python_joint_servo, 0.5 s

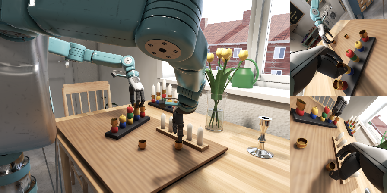R joints 86 58 -110 91 102 -26 -29, 511 -276 84, 0 0 -100, 64 76 0, 52, tips 15 13 124, 24 80 125, 7 81 125. L joints 81 18 -88 61 110 -59 -63, 540 32 125, 0 0 -100, 9 100 0, 17, tips 26 -32 123, 24 -64 125, 5 -63 124. Torso joints 302. Base. Camera 19 -706 374, 60 77 -23, 79 -62 0
right.servo_j([1.508, 1.020, -1.915, 1.591, 1.787, -0.459, -0.510])
right.gripper.move(0.052)
right.move_thumb(0.015, 0.013, 0.124)
right.move_index(0.024, 0.080, 0.125)
right.move_middle(0.007, 0.081, 0.125)
left.servo_j([1.408, 0.308, -1.537, 1.069, 1.923, -1.025, -1.095])
left.gripper.move(0.017)
left.move_thumb(0.026, -0.032, 0.123)
left.move_index(0.024, -0.064, 0.125)
left.move_middle(0.005, -0.063, 0.124)
torso.move(0.302)
base.move(0.000, 0.000, 0.000)

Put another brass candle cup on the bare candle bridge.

right.servo_j([1.503, 1.017, -1.912, 1.583, 1.796, -0.461, -0.520])
right.move_index(0.024, 0.079, 0.125)
left.servo_j([1.405, 0.169, -1.483, 0.795, 1.991, -1.264, -1.448])
left.gripper.move(0.000)
left.move_thumb(0.008, -0.055, 0.113)
left.move_index(0.022, -0.053, 0.121)
left.move_middle(0.006, -0.054, 0.120)
